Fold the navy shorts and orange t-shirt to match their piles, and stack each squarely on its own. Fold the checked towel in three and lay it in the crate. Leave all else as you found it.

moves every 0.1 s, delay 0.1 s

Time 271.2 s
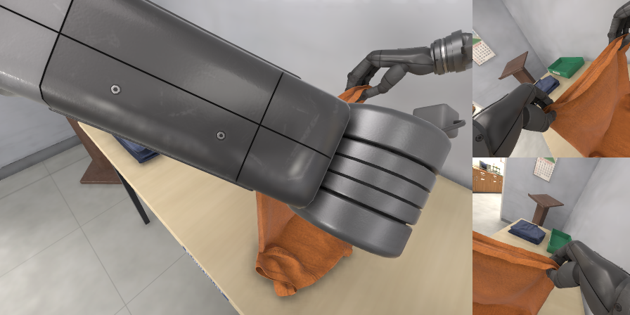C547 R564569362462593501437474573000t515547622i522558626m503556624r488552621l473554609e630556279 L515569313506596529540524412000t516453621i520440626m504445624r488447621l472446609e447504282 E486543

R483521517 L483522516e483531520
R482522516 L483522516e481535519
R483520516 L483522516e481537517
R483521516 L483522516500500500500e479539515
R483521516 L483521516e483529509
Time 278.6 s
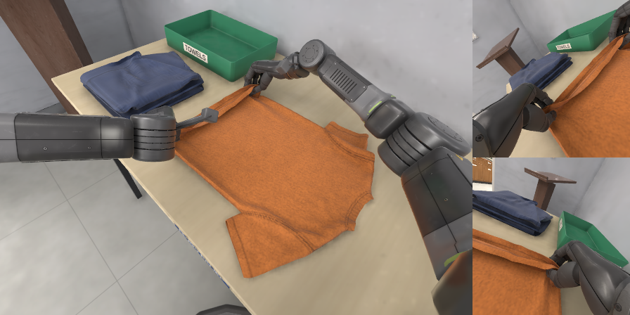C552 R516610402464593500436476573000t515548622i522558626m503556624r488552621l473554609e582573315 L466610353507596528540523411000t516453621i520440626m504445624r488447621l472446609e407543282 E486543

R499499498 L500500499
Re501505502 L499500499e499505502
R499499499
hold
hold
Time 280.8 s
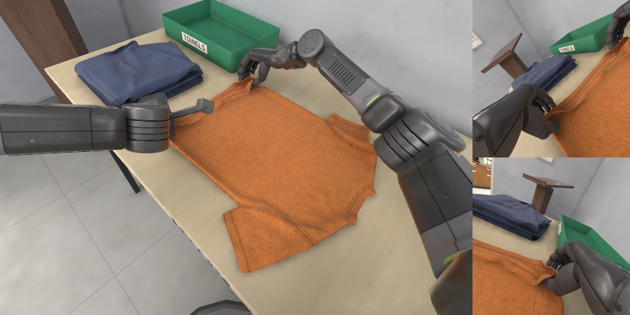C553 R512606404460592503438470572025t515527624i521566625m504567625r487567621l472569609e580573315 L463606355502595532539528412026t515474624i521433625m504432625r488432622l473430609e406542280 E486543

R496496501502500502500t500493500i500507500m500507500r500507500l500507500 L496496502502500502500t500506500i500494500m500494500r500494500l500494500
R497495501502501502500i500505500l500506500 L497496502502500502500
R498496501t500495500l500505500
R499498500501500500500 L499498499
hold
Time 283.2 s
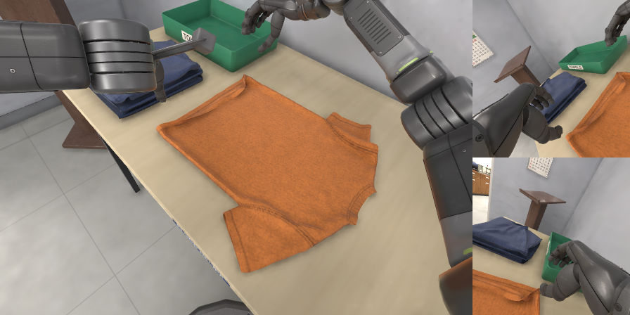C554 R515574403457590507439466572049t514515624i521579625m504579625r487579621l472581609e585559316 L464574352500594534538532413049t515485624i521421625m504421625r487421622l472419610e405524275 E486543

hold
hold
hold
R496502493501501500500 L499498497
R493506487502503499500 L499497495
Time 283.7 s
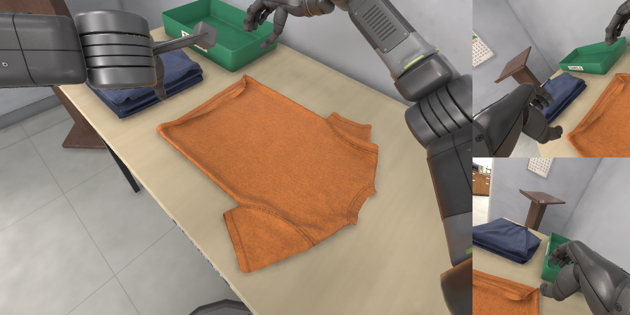C554 R516573401457590507439466572050t514515624i521579625m504579625r487579621l472581609e587559315 L465572351500594534538532413049t515485624i521421625m504421625r487420622l472419610e405523274 E486543

R489512482503505498500 L499495493e499495497
R486516478504506498500 L499494491
R484519477504507498500 L498494491
R484523478504508498500 L498497491
R483522481505507498500 L498495492
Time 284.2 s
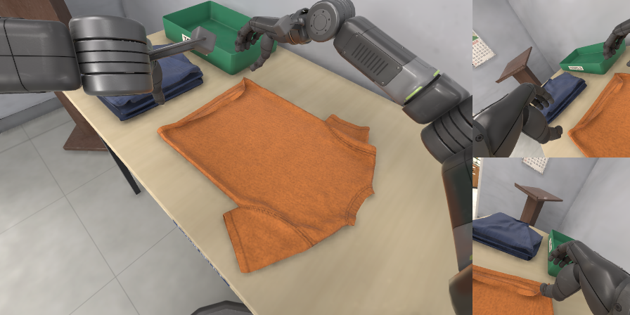C553 R510582394461591516446463575050t514515624i521579625m504579625r487579621l472581609e594562312 L464572348499594534538532413049t515485624i521421625m504421625r487420622l472419610e404523274 E486543

R484523481504507498500 L498494490
R485524483503506499500 L499493490
R486525486503504499500 L499494490
R487528488 L499495491
R488527491 L498495492
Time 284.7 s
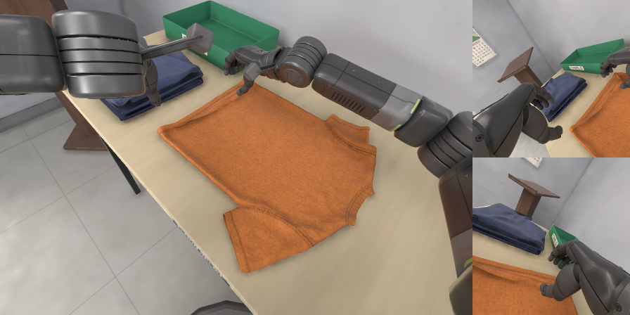C553 R502597385466590526452459578050t514515624i521579625m504579625r487579621l472581609e595571310 L464569343500594534538532413049t515485624i521421625m504421625r487420622l472419610e402521271 E486543

R488524494 L499495492
R489520498 L499495491
R491511503 L499496493
R492505505 L499496496
R495500504
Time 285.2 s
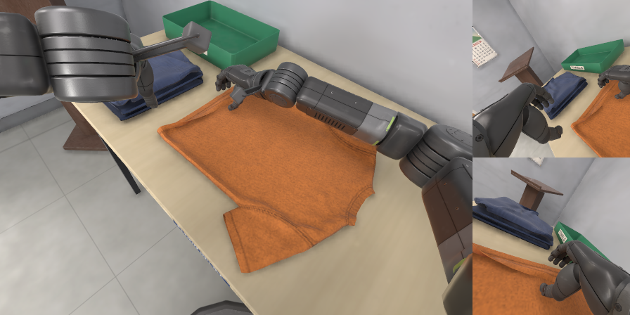C553 R497606385466590526452459578050t514515624i521579625m504579625r487579621l472581609e592576310 L463568340500594534538532413049t515485624i521421625m504421625r487420622l472419610e401520270 E486543

L500499498
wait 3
L499499499
hold
hold
R500499500
hold
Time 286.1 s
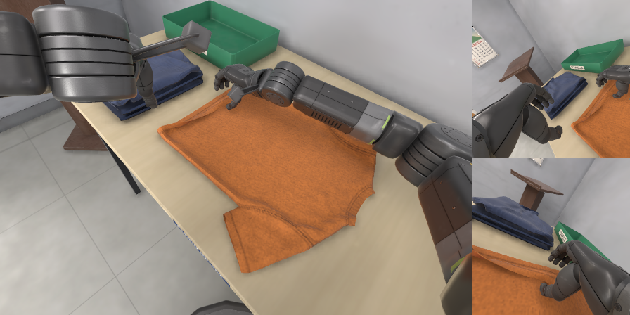C553 R496607386466590526452460578050t515515624i521579625m504579625r487579621l472581609e590576311 L463567340500594534538532413049t515485624i521421625m504421625r487420622l472419610e401520270 E486543

R500498499
hold
R499498500i500499500m500499500
R497499501
R495499503t501503500r500496500l500496500
R494498505t501507500i500497500m500498500r500494500l500494500e493497506
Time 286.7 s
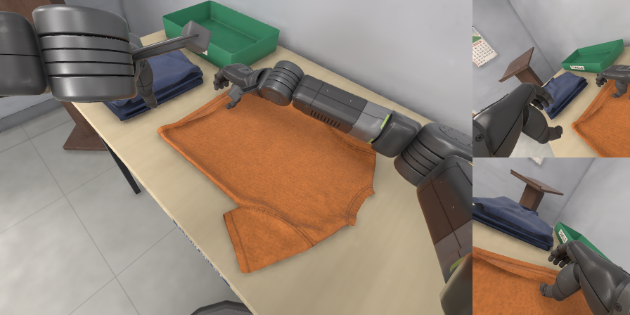C553 R496607387466590526452460578049t515515624i521579625m504579625r487579621l472581609e590576311 L463567340500594534538532413049t515485624i521421625m504421625r487420622l472419610e401520270 E486543

R493498506t500501500i500499500m500499500r500496500l500496500e492497507 Le501498499
R493498506t500506499i500496499m500497499r500496500l500496500
R493496506t500501500i500498500m500498500r500501500l500501500
R493497506t500504500m500499500r500497500l500498500
R492497506t501509499i500495500m500497500l500498500
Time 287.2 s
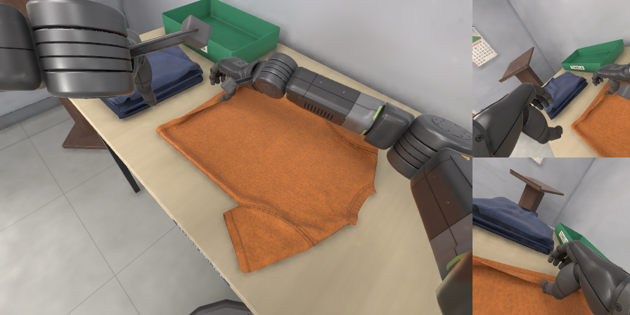C554 R492605390466590526452460578040t515520624i521575625m504576625r487574621l472576609e586574313 L464566340500594534538532413049t515485624i521421625m504421625r487420622l472419610e401518269 E486543

R492496506t500499500i500501500m500499500r500498500l500499500
R494495506t500505500i500497500m500497500r500497500l500497500
R494494505t499497501r500501500l501500500
R494493504t500501500i500499500m500499500r500497500l500497500
R495491504t500506499i500496500m500498500r500501500l501500500
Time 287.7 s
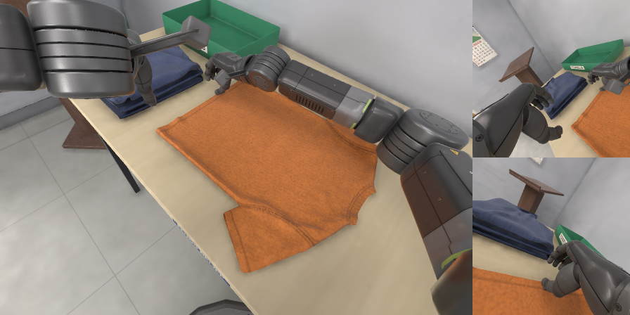C554 R489603393466590526452460578034t515524624i521572625m504573625r487571621l473573609e580573315 L464566340500594534538532413049t515485624i521421625m504421625r487420622l472419610e401518269 E486543

R496490503t500501500i500499500m500499500r500499500
R498489501t500504500i500498500r500501500l500501500
R499489500t500496501m500498500
R500488499
R500488498
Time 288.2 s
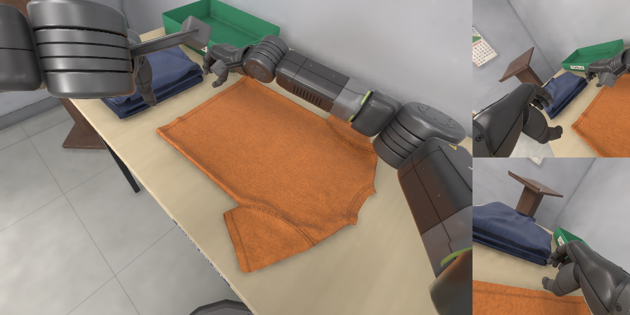C554 R487598394466590526452460578030t515525625i521570625m504571625r487571621l472573609e579570316 L464566340500594534538532413049t515485624i521421625m504421625r487420622l472419610e401518269 E486543

R501488498
R501488498
R501489498
R501488498
R501488498
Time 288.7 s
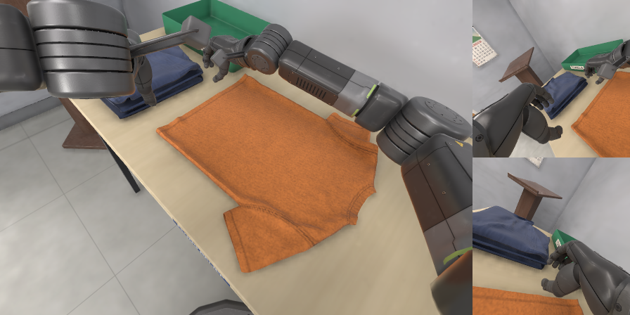C554 R488593394466590526452460578031t515524625i521570625m504570625r487571621l472573609e580568317 L464566340500594534538532413049t515485624i521421625m504421625r487420622l472419610e401518269 E486543

R501489498
R501491497
R501492497
R501494498
R501496498
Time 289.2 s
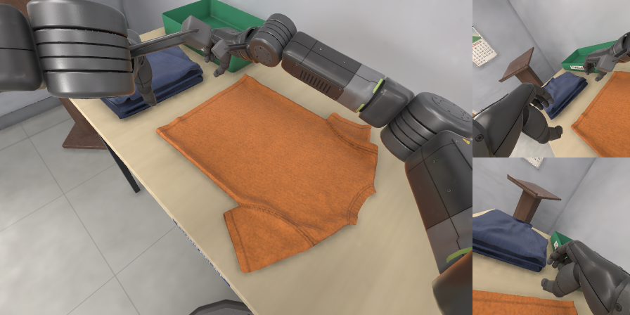C553 R489589393466590526452460578031t515524625i521570625m504570625r487571621l472573609e580566317 L464566340500594534538532413049t515485624i521421625m504421625r487420622l472419610e401518269 E486543

R500497498
hold
hold
hold
R502490496t500498500i500502500m500501500r500501500l500501500e503493500 L497499497
R505479491t500497500m500502500r500502500l500502500e507488500 L493500495499501500500t500501500m500499500l500499500
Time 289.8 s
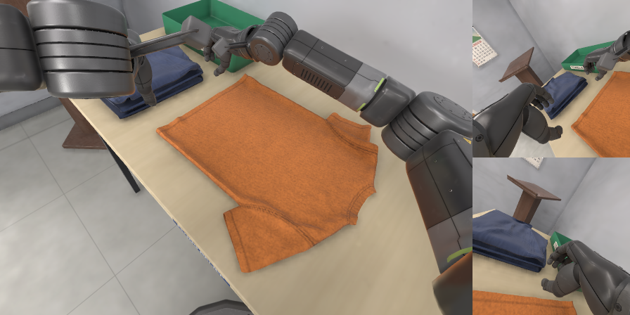C554 R489588393466590526452460578031t515524625i521570625m504570625r487571621l472573609e581566317 L464566340500594534538532413049t515485624i521421625m504421625r487420622l472419610e401518269 E486543

R509469484t500496500i500504500m500504500r500504500l500504500e513486497 L487501491497502500500
R513466476499501499500t500498500i500502500m500502500r500502500l500502500 L482502488496502501500i500499500r500499500
R519474468497504497500t500496500i500504500m500504500r500503500l500503500 L477502486495502501500
R524487462495507495500t500498500i500502500m500502500r500501500l500501500 L475504485494503501500t501501500m500499500l500499500
R526495460494508494500t500496500i500504500m500504500r500503500l500503500 L475504485494503501500i500499500r500499500
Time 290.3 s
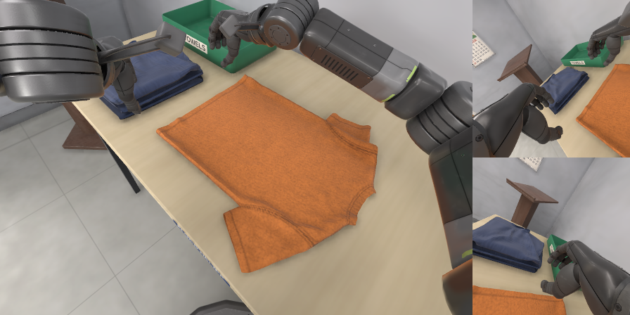C553 R495575384468591526454461580039t515520625i521574625m504574625r487574621l472576609e589560315 L456568335499596529535528411051t514486624i521420625m504420625r487420622l472418610e394520263 E486543

R527496460493508493500t500498500i500502500m500502500 L477503486495502501500
R528497460494507493500t500497500i500503500m500503500r500503500l500503500e522488489 L479502486495502501500t500501500e484502481
R528497460494507494500 L480502487495502501500i500499500m500499500r500499500l501499500e486501481
R528498459494506495500t500497500i500502500m500502500r500503500l500503500 L481502488495502501500
R528497459495506495500 L482502488496502501500t500501500r500499500
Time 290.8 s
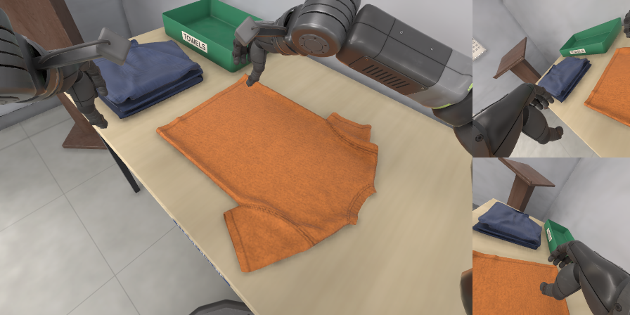C553 R510573363482596520462474589047t515516625i521578625m504578625r487578621l472580609e601554309 L444570328499598520531519407053t515487624i521419625m504419625r487419622l472417610e385522252 E486543

R529498460495506495500t500498500i500502500m500502500r500502500l500502500 L483503489496502501500
R529498460495506495500t500498500i500502500m500502500r500502500l500502500 L483502490496502501500i500499500
R529499461495505495500i500502500m500502500 L484501490497502500500
R529499461495504495500t500498500i500502500m500502500r500502500l500502500 L485502490497502500500
R527499464496504496500 L486502491497501501500
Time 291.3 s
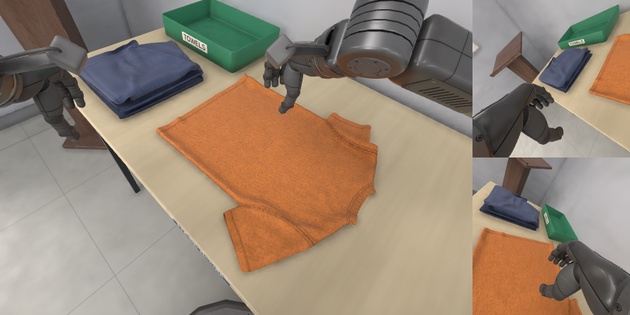C553 R525573343491599514470484594052t515513625i521580625m504581625r487581621l472584609e612552300 L435572322499599513527513405054t515488624i521418625m504418625r487418622l473416610e379525244 E486543

R523500469496504497500 L489501493497501501500t500501500m500499500r500499500l500499500
R517500476497503497500i500501500e512495487 L492500495
R512499483498502498500e508494490 L494500496499501500500
R506499491
hold
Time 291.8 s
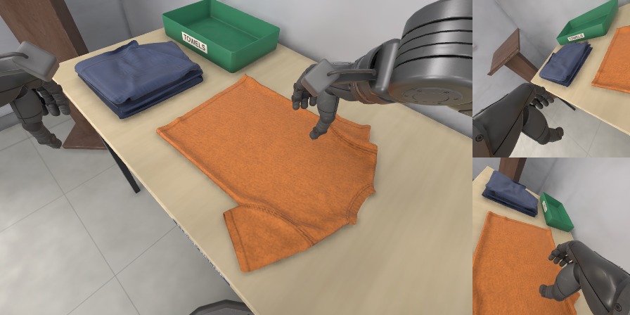C553 R537573329497600510475490596055t515512625i521582625m504582625r487582621l472585609e620549292 L430573319498600509525509404056t515489624i521418625m504418625r487417622l473415610e376527239 E486543

R500499499499500500500
hold
hold
hold
hold
B500502498
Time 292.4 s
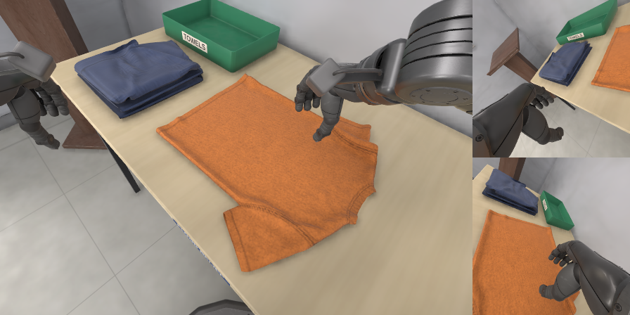C553 R537573328497600508476491597055t515512625i521582625m504582625r487582621l472585609e620549292 L430572319498600509524509403056t515489624i521418625m504418625r487417622l473415610e376527239 E486543

B500507491
L499499499 B500514482
B501522471
B502529462
B502536453
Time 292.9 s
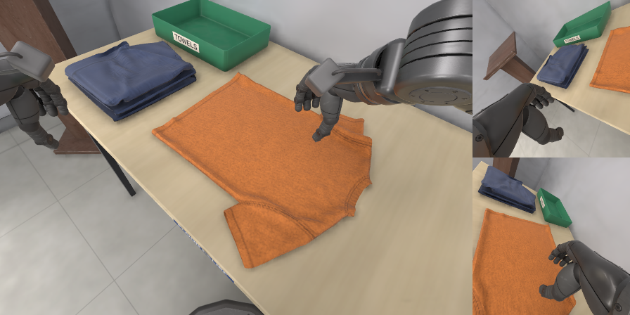C553 R537573328497600508476491597055t515512625i521582625m504582625r487582621l472585609e620549294 L429572319498600509524509403056t515489624i521418625m504418625r487417622l473415610e376527237 E486543

B502543445
B503548437
B504552432
B504557426
B505560421
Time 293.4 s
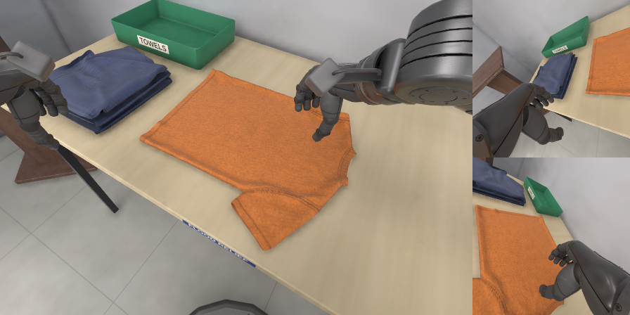C553 R537573328497600508476491597055t515512625i521582625m504582625r487582621l472585609e620549296 L429572319498600509525509403056t515489624i521418625m504418625r487417622l473415610e377527236 E486543

B505561420
B506563418
B506564416
B505563417
B505562419
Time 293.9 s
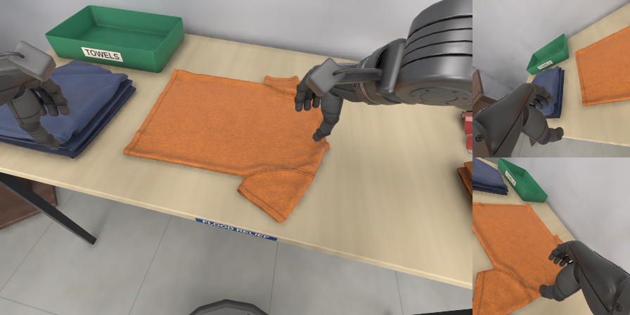C553 R537573328497600508476491597055t515512625i521582625m504582625r487582621l472585609e621549296 L430572319498600509525509403056t515489624i521418625m504418625r487417622l473415610e378527236 E486543

B505559422
B505556427
B504552432
B503547438
B502542445
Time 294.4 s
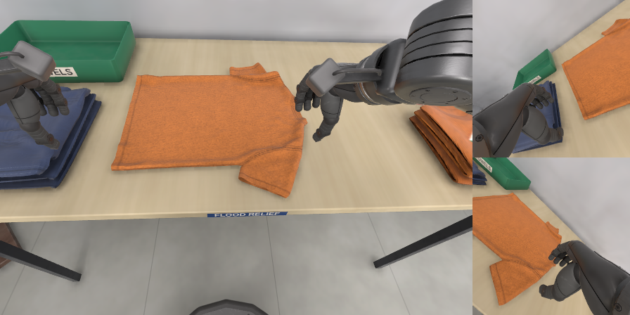C553 R537573328497600508476491597055t515512625i521582625m504582625r487582621l472585609e621549295 L430572319498600509525509403056t515489624i521418625m504418625r487417622l473415610e378527237 E486543

B502536453
B501529462
B501522471
B500514482
B500507491
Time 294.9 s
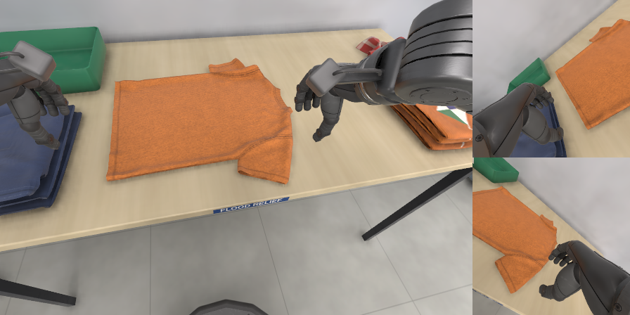C553 R537573328498600508476491597055t515512625i521582625m504582625r487582621l472585609e621549293 L430573319498600509525509403056t515489624i521418625m504418625r487417622l473415610e377527238 E486543

hold
hold
hold
hold
hold
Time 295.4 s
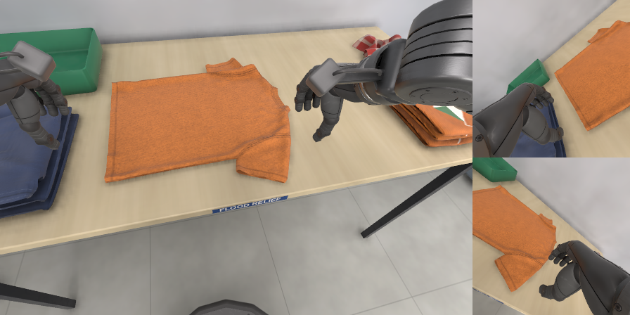C553 R537573328497600508476491597055t515512625i521582625m504582625r487582621l472585609e620549292 L430572319498600509524509403056t515489624i521418625m504418625r487417622l473415610e375527239 E486543

E505501
E523501
E546500
E559500
E551500
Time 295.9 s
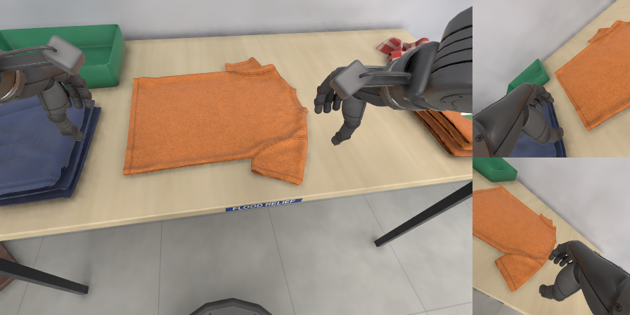C554 R547573324498600509486491599055t515512625i521582625m504582625r487582621l472585609e626549279 L439572326499600509514509401056t515489624i521418625m504418625r487417622l473415610e377527252 E492543

hold
hold
hold
hold
hold
hold
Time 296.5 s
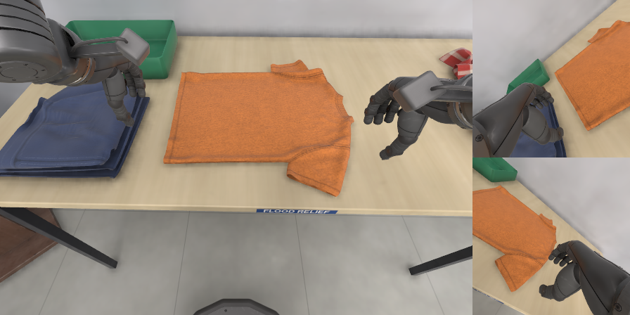C554 R560573316500600509500491600055t515512625i521582625m504582625r487582621l472585609e632549261 L454572334500600509500509400056t515489624i521418625m504418625r487417622l473415610e382527270 E500543

R499500499i500499500l501499500 L501500499t500499500i500501500r500501500l500499500
R495503500 L505503499t500496500i500502500m500501500l500502500
R490508500499500500500t500502500i500497500m500498500r500498500l500498500 L510508498499500500500t500491500i500504500m500502500r500504500l500504500
R484514501498499500500t501504500i500498500m500499500l500498500 L516514498498499500500t500499500i500501500m500501500
R480519502497499500500t500502500i500498500m500498500l500499500 L520519499497499500500t500493500i500504500m500503500r500505500l500505500
R479523502497499500500t500503500i500498500r500497500l500497500 L521523498497499500500t500499500i500502500r500502500l500500499
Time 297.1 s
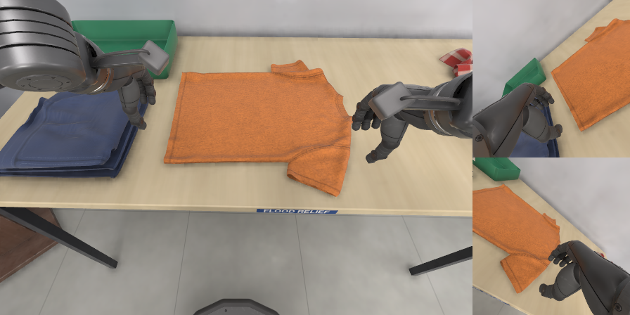C554 R555577317499600507499493600051t515514625i521580625m504581625r487581621l473582609e630550265 L459577334500600507501507400049t515484624i521421625m504419625r487421622l473419610e384527273 E500543

R481525501497499500500t501510499i500494500m500496500r500495500l500496500 L520525498497499500500t500496500i500505500m500505500r500505500l500503500
R485526500497499500500t500503500i500496500m500495500r500496500 L516527498497499500500t500498500i500505500m500505500r500504500l500504500e515506518
R488527500497499500500t500507499i500496500m500497500r500497500l500497500 L513528499497499500500t500497500i500505500m500505500r500505500l500505500e513505516
R491529500498499500500t499498500i500499500m500498500l500499500 L509529499498499500500m500505500l500504500
R494530500t500502500i500498500r500499500l500499500e498512502 L505530499t500495499i500503500m500501500
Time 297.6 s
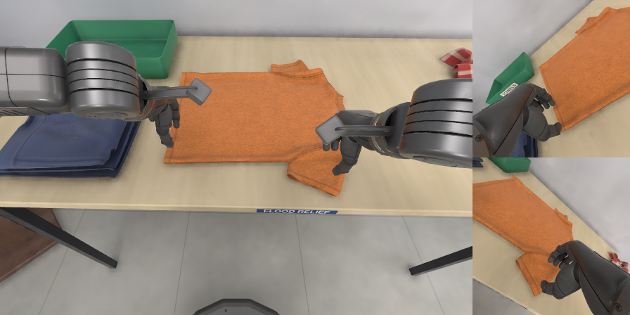C554 R547591317500600501498499600040t515521624i521575625m504576625r487576622l472578609e624555274 L468591333500600501503501400038t515479624i521427625m504426625r487427622l473424609e393529283 E500543

R496527499t500498500i499500500m500499500 L503528499t500499500i500501500m500502500
R497523498500500500500i500501500m500499500 L502524498t500497500i500503500
R498518499i500501500 L501518498t500501500i500499500
R499511500 L500512499t500501500i500499500
R500505499
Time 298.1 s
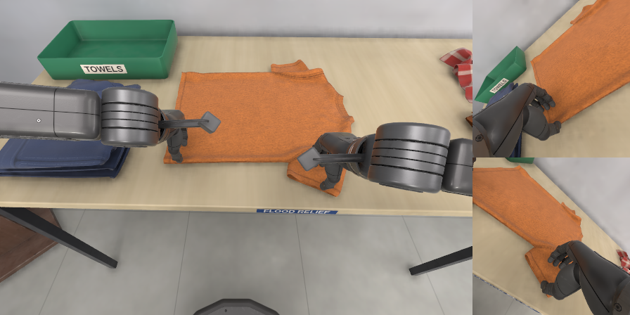C554 R545605317500600500497500600041t515519624i521575625m504575625r487575622l472578609e623562274 L469605333500600500503500400033t515477624i521429625m504428625r487428622l473426609e395537288 E500543

L499501499
R500499499
hold
L500500499
R500501497 L500501498
R500503496 L500503496
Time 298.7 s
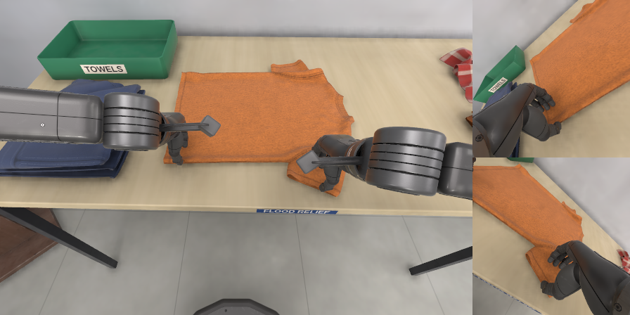C554 R545606317500600500497500600041t515519624i521575625m504575625r487575622l472578609e623562274 L469606333500600501503501400034t515477624i521428625m504428625r487428622l473426609e395537288 E500543

R500505496 L499504496
R499505497 L499505497
R499505498 L500506498
R499505499 L500505499
L500503499
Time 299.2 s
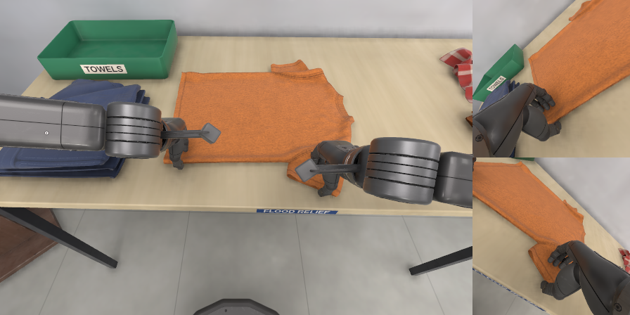C554 R545609316500600500497500600041t515519624i521575625m504575625r487575622l472578609e624564273 L469609332500600501503501400034t515478624i521428625m504428625r487428622l473426609e395539288 E500543

hold
L500502499499501500500
hold
L499502499499500500500
Rt500502500i500498500m500498500r500497500l500498500 Lt500498500i500502500m500502500r500502500l500502500
R500500500t500503500m500499500r500494500l500494500 Lt500496500i500501500m501500500r500506500l500506500
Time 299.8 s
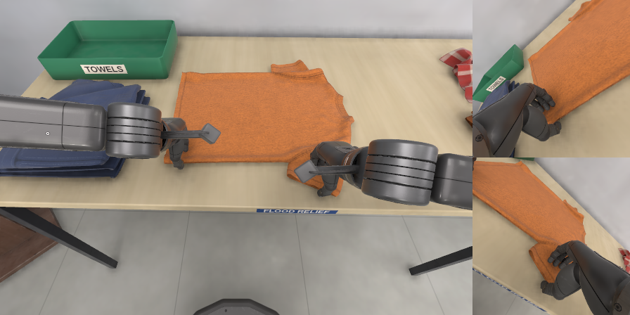C554 R545609316500600500497500600040t515519624i521575625m504574625r487575622l472578609e623564273 L469609332500600501503501400033t515477624i521429625m504429625r487428622l473426609e395539288 E500543

Rt501509499i500495500m500498500 Lt500499500m500501500r500502500l500502500
Rt500501500i500499500m500500501r500498500l500498500 Lt500496499i500502500r500505500l500505500
Rt500506499i500496500m500498500r500497500l500497500 Lt500491498i500505499m500502500
R500500499t501512497i500492498m500495499r500497500l500497500 L500502499t500501500i500500501m500500501r500501500l500501500
R500500500t501518496i500490498m500494499 Lt500495499i500503499m500501500r500501500l500501500
